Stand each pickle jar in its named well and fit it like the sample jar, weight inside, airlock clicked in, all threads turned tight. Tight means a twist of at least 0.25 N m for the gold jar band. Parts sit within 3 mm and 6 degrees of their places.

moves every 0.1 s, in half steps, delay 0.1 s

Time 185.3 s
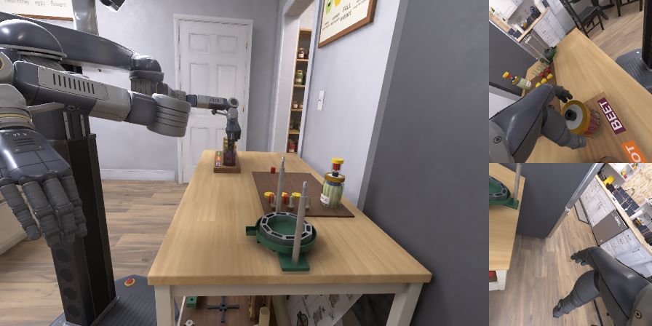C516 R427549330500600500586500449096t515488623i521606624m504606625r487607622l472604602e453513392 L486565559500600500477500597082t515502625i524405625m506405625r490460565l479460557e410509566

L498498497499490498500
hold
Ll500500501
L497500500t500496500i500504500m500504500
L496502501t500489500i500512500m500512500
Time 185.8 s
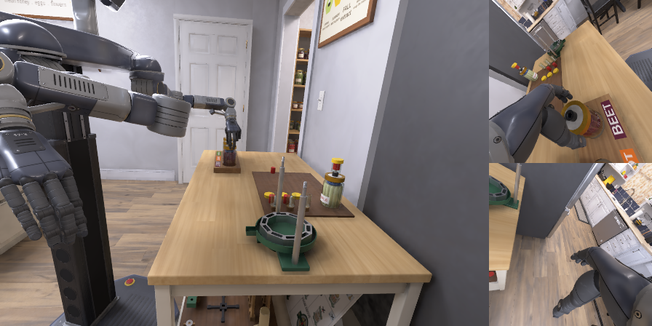C516 R428549330500600500586500449096t515488623i521606624m504606625r487607622l472604602e453514392 L486565559500600500473501596082t515502625i524405625m506405625r490460566l478460559e409510566

L496502501t500489500m500512500
Lt500489500i500511500m500511500
L497500500t500494500i499502500m500503499
Lt501477499i499509500m500510498r500500497l501500498
L497500500503506500500t502461494i498517499m499517496
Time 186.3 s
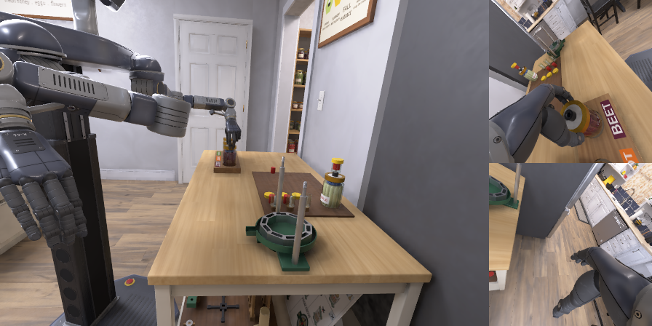C516 R427549330500600500586500449096t515488623i521606624m504606625r487607622l472604602e453514392 L485566559500600499473501596067t515495624i524414625m506413625r490460566l478460559e409510566

L497504500502532499500t503458492i498520498m499520496r500500497l501500497e536492498
L497508500500560500500t503458490i498522497m500522495r500500497
L497508500501584502500r500500497l500500498
L497506500501596502500i499523497r500500497l500500498e593480481
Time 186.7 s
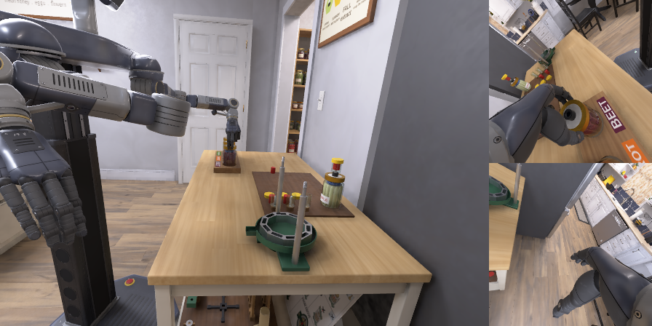C516 R427549330500600500586500449096t515488623i521606624m504606625r487607622l472604602e453513392 L485566559501600500504500600064t515492625i523414625m505414625r490460562l479460556e421508564

L498506501501590502500i499522498r500500497l500499498
L498506501500574500500
L497506500500544500500i498521498m500521496r500499497l500499498
Lt502460492l500499498
